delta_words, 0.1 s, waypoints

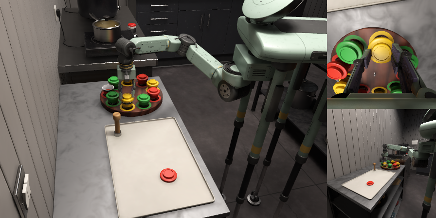R -147 747 1198, 0 100 0, -99 0 -13, 45. Base. Camera 1657, 3 57 82, 100 -5 0

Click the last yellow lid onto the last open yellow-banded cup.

R down 10 close 6 B500500500
